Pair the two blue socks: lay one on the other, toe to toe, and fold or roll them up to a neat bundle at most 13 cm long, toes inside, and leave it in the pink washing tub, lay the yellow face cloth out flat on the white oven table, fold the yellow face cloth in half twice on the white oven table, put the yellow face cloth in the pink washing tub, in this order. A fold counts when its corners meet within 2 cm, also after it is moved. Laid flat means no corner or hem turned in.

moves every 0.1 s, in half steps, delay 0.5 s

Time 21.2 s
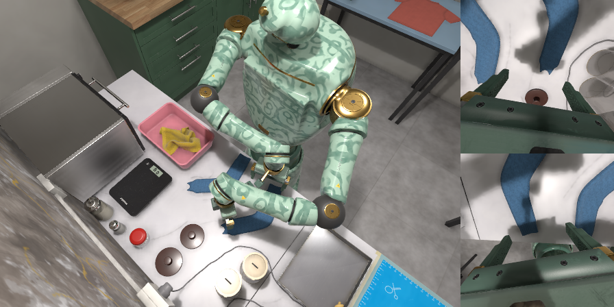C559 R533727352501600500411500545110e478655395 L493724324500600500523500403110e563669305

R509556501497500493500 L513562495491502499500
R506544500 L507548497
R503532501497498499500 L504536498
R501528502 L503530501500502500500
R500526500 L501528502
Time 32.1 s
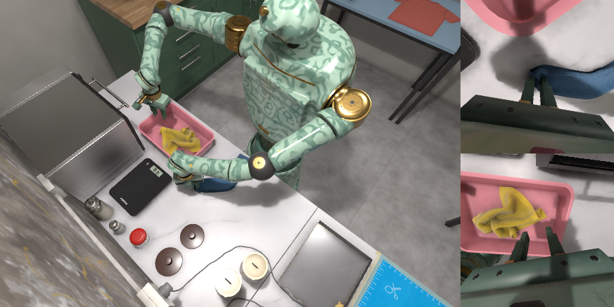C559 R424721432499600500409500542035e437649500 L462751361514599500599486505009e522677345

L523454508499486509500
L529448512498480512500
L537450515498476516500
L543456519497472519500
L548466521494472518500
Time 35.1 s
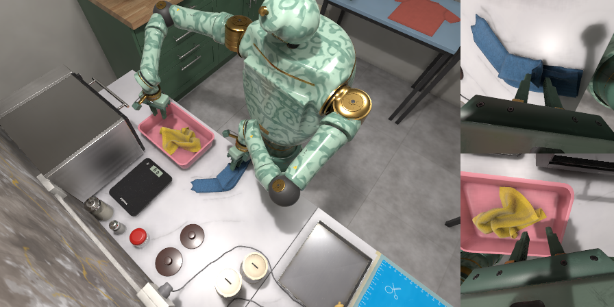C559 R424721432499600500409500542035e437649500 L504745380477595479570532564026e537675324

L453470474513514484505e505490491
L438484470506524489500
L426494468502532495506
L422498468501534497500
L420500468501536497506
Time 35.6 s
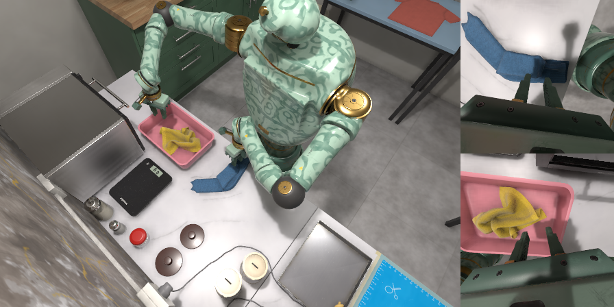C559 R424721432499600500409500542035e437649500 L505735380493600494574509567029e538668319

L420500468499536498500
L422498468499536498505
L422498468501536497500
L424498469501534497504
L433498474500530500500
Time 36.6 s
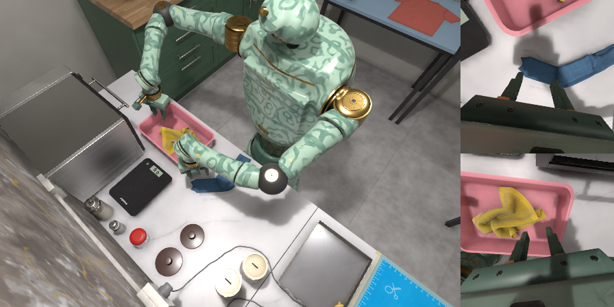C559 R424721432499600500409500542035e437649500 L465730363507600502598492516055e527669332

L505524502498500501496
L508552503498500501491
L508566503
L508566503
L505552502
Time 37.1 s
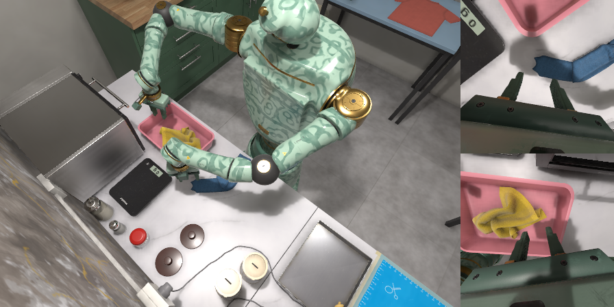C559 R424721432499600500409500542035e437649500 L458730360507600501600493505055e523669338

L503538501
L502532499
L502526499500500500488
L505516502
L509508501500500500481
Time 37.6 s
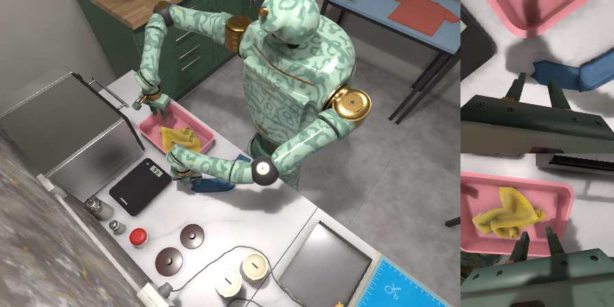C559 R424721432500600500409500542035e437649500 L459744361507600500600493505046e524676341

L512506502
L513506501499500498490
L513506501499500498490
L511508500501500497493
L513508499501500497494
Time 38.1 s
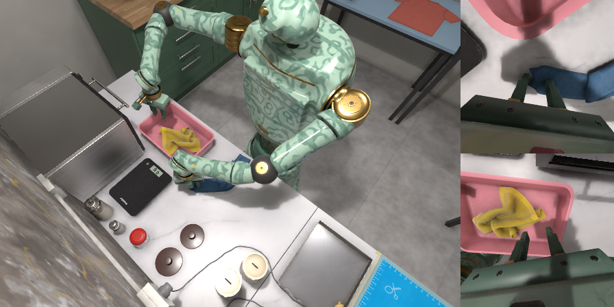C559 R424721432499600500409500542035e437649500 L460751361506600500600494505024e525680343

L511508500500500500495
L510508498
hold
L506508500499500498500
hold
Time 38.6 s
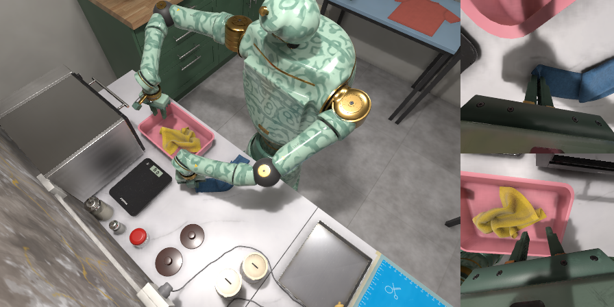C559 R424721432499600500409500542035e437649500 L462751361507600500600493505004e526680341

L504508498
hold
hold
hold
L512488502500496500500
L518468506499494503500
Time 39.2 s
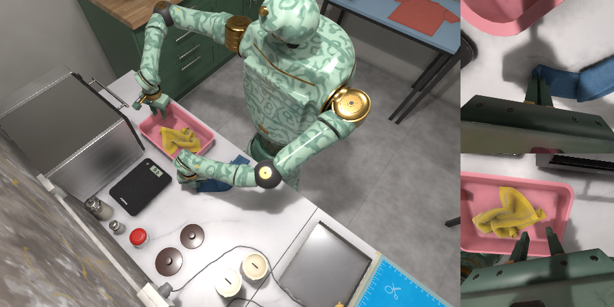C559 R424721432499600500409500542035e437649500 L463751361506600500600494505003e527681339

L521454509499488507500
L527450513500482511500
L535452516499476513500
L542456517497472514500
L546466518495470515500
L550476521495470515500
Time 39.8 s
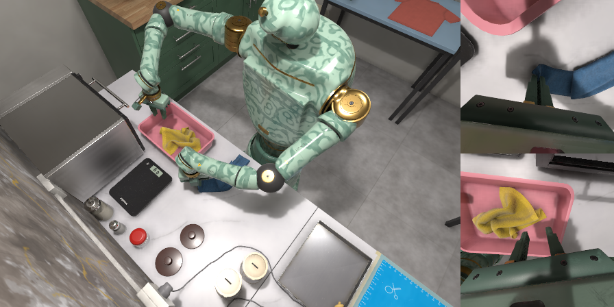C559 R424721432500600500409500542035e437649500 L466745362504600500599496510003e529678334

L552486522494470516500
L552494520494470516500
L552502520495472513500
L552510522494474511500
L550520521493480509500
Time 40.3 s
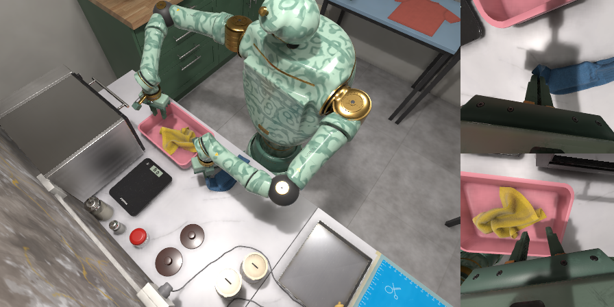C559 R424721432500600500409500542035e437649500 L476736367491599496594510532003e536674324

L544526518494484507500
L542528517496486506500
L542530517496486506500
L540530518496486506500
L534524514495488504500
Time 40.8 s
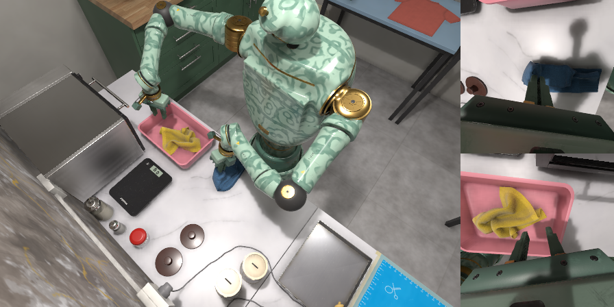C559 R424721432500600500409500542035e437649500 L490736372480597486580525554003e540673319

L521514509
hold
hold
L500498500501500502500
hold
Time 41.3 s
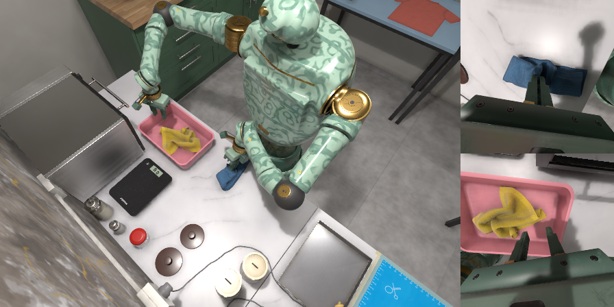C559 R424721432500600500409500542035e437649500 L501744377476595479571532563003e541679322

L502500499
hold
hold
hold
hold
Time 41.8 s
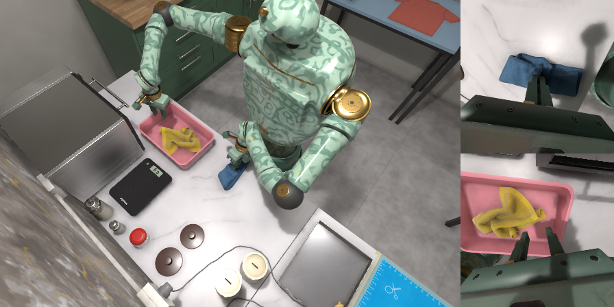C559 R424721432499600500409500542035e437649500 L503745378476595478570532564003e541680323

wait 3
L501498502500500500510
L503498503
L507498506500500500513
L510496509
L511492511
L514480512507498491500
L514466512516498480500
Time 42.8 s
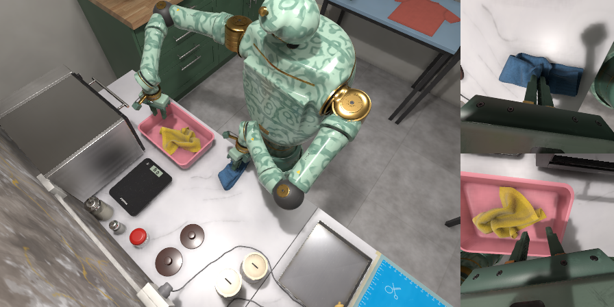C559 R424721432499600500409500542035e437649500 L503745378476595478570532564014e541680323

L507456506521500476500
L497454497521500478500
L481460486521500478500
L468468474518502480510
L453480465512506486500e508494492
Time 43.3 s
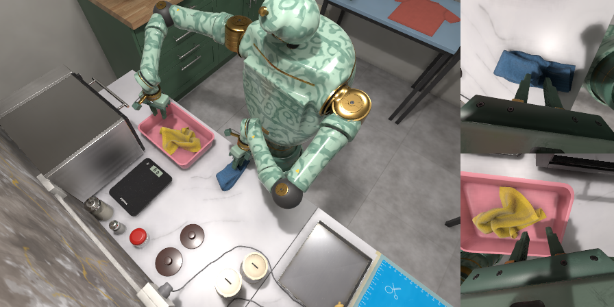C559 R424721432499600500409500542035e437649500 L506743380479596480570529565027e540679323

L442490459508508492513
L441496457505508496500
L441498457503506497506
L448498463501506497500
L458498472501506497500
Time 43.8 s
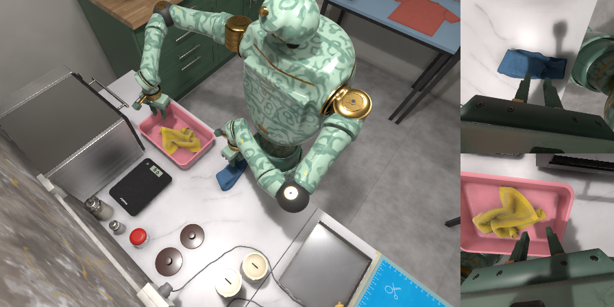C559 R424721432499600500409500542035e437649500 L502732378499600499574501567031e542671317

L477498486
hold
hold
L502500499
L502504499
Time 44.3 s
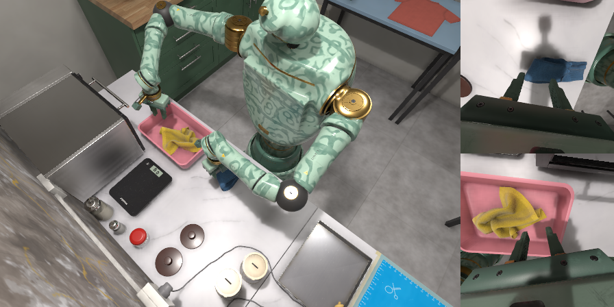C559 R424721432499600500409500542035e437649500 L487731367505600504578493562050e540671319

L507524501503500497500
L512546504508502492500
L515560505509502490500
L512560504507502491500
L510550502504502494500
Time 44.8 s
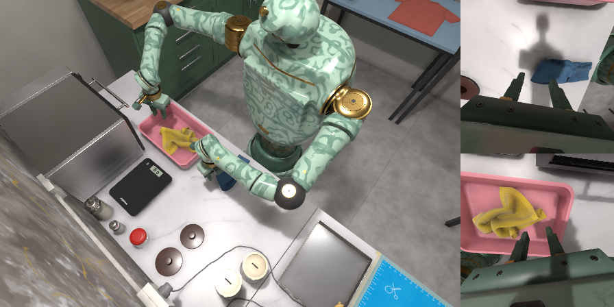C559 R424721432499600500409500542035e437649500 L484731364506600504579493561050e539671320

L505538502501500497500
L503530501
L503526501500500500487
L505516502
L509508505500500500477
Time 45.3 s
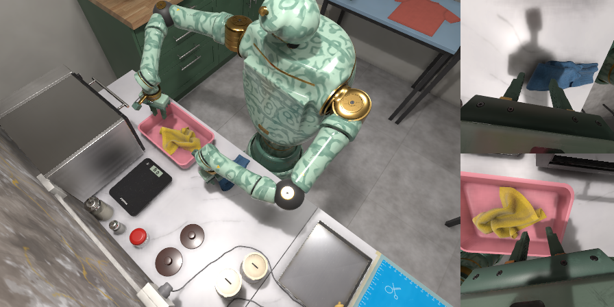C559 R424721432500600500409500542035e437649500 L486743365513599510579484559050e540679322

L512508508
L511508506500500500490
L512508508500500500490
L511510506500500500492
L514512507500500500492
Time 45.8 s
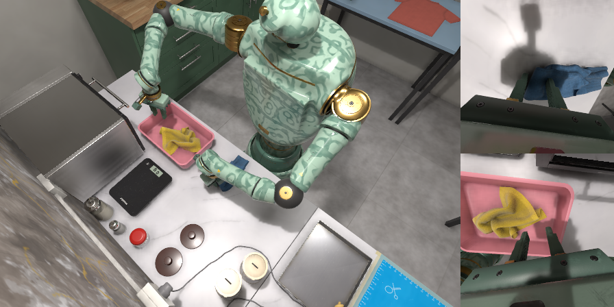C559 R424721432499600500409500542035e437649500 L487750366514598510579482559026e541683324

L512514508500500500495
L511514506
hold
hold
L512494508498498501500e506504498
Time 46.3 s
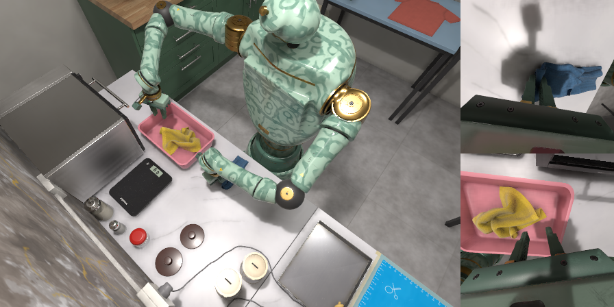C559 R424721432499600500409500542035e437649500 L490750368514598511579483559009e542683323

L518474512496496502500
L520458518494492507500
L523450525491488510500
L532456535490484513500
L538466540488480514500
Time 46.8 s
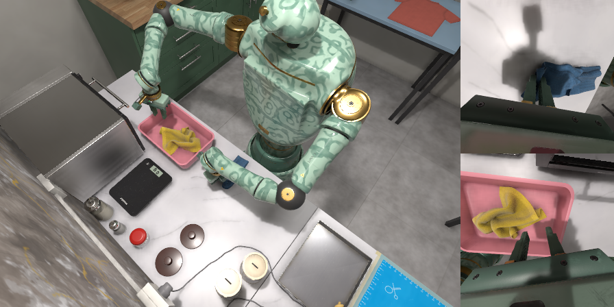C559 R424721432500600500409500542035e437649500 L491750368514599510579483559007e543684323

L541484541486480512500
L542498543488482512500
L538510540490486508500
L536518535492490506500
L533522532493492505500e488522522
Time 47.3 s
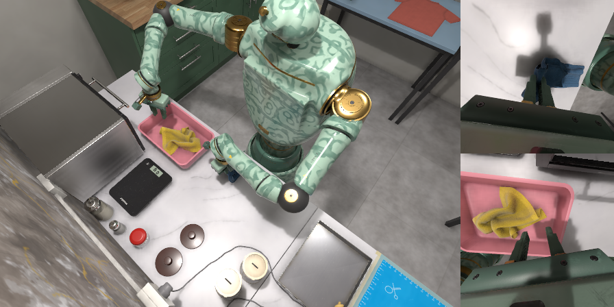C559 R424721432500600500409500542035e437649500 L498739376504600504573495569007e543677319

L527520528495494504500
L516512517497496503500
hold
hold
hold
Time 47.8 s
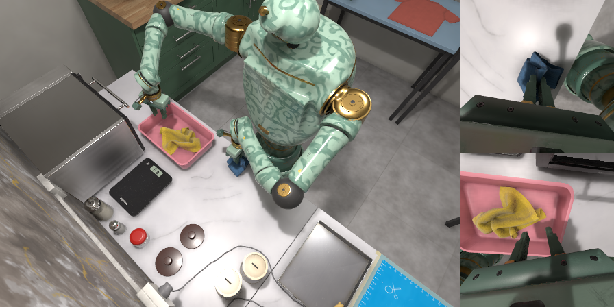C559 R424721432500600500409500542035e437649500 L508741386495600493562508578007e538679324

hold
L502510499503500497500
L502520499507500495506
L504512505505500496500
L508502510503500497513
L509496511504500498500
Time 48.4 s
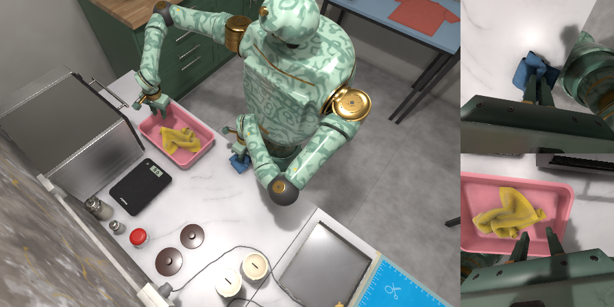C559 R424721432499600500409500542035e437649500 L511743389493599492560511579007e538680325

L509492511506500498500
L511476515510500492500
L511460515514500488500
L503450501513500490500
L489446485508500494512
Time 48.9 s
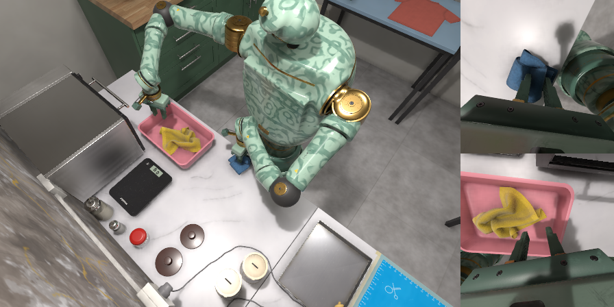C559 R424721432500600500409500542035e437649500 L512745390497600495561506579026e539682325

L474456468503504497500e505470481
L462472455500510500510
L459486454498512501500
L466494460498510501500
L479498476500506500500
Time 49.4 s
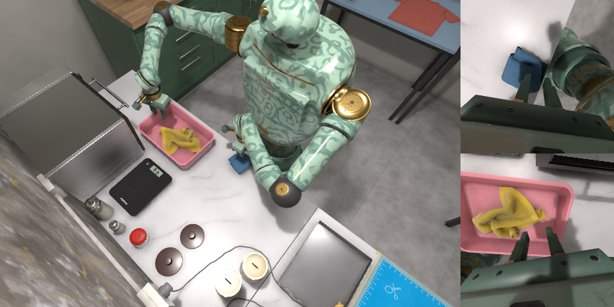C559 R424721432500600500409500542035e437649500 L514737393504600505561494579026e539678323

hold
hold
hold
R495522504493492503500 L498510501503502497500
R490544508486482504497 L496522500510504492500
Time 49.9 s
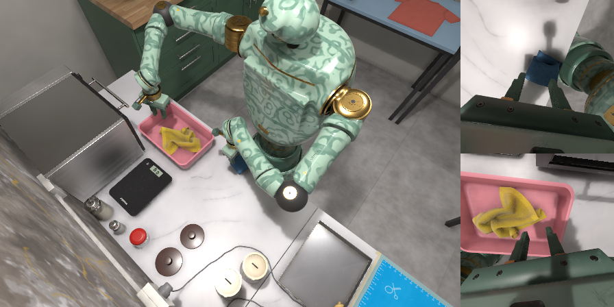C559 R424721432500600500409500542035e437649500 L504730382505600505567493574048e541672318

R488558512483478505500 L496530500512504488500
R486562512479478507500 L496532500512502488500
R487560510481480506500 L496534500511502489500
R490556508485484506500 L497534499508502492500
R494552502493490503500 L497532499
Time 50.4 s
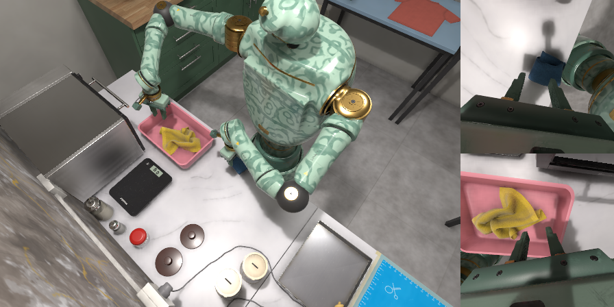C559 R423723432499600497408500540035e437650501 L503731381506600506568491573048e542673318

R498544496 L500530500502500499500
R500536494498500501500 L501528502e508526510
R499530492e490504482 L500526500
R499526492 L502524499
R499522492500500500492 L503522501498500501488
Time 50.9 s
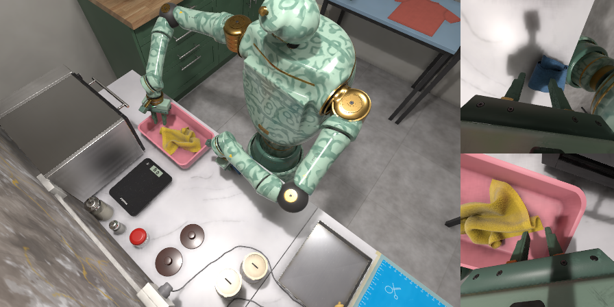C559 R419740435495598481402500522032e441655507 L502741381517597517568476569048e544681320

R503516497 L504516505
R500514500502500499490 L506510504500500500488
L508512508500500500500
R496514502503500501493 L507514506498500501490
L510514509498500501490
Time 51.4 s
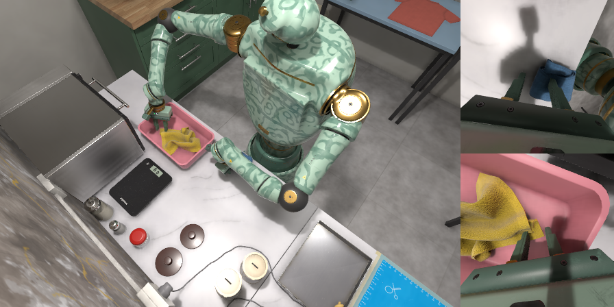C559 R419750433495598479402500521032e439658502 L502749381517597517568475569046e546687323

L509518507498500501492
L510520509498500501492
L511522511498500501495
L510522509
L509522505499500498500
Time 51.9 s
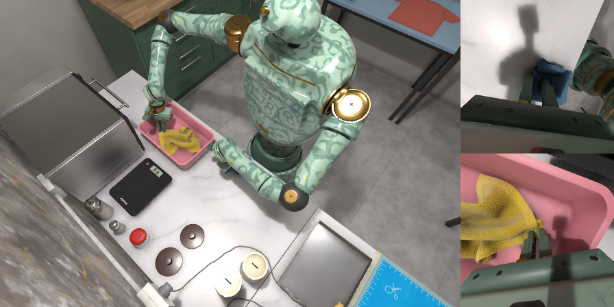C559 R419750432496598479402500520009e438658502 L504749383517597518568475569016e546687323

hold
hold
hold
R497508503501502502504
R497502503503502501516
